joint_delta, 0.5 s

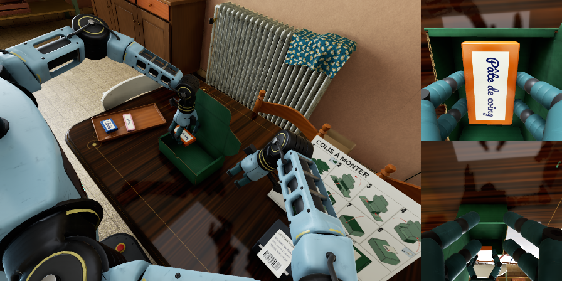R joints 100 57 -104 99 -65 68 35, 489 -178 190, 0 42 -91, -100 -2 -1, 25, tips 19 -21 131, 19 20 131, -19 21 131, -19 -21 131. L joints 99 25 -117 85 -79 69 57, 512 112 99, -1 1 -100, 100 1 -1, 50, tips 19 32 130, 19 -34 131, -19 -34 131, -19 32 131. Torso joints 671. Base. Camera 125 -350 715, 53 44 -72, 73 -67 13

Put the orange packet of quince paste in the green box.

R500501500501500499500501t500500500i500500500m500500500r500500500 L401439476415457426501485t500493499i500513498m500513498r500488497 B500500500
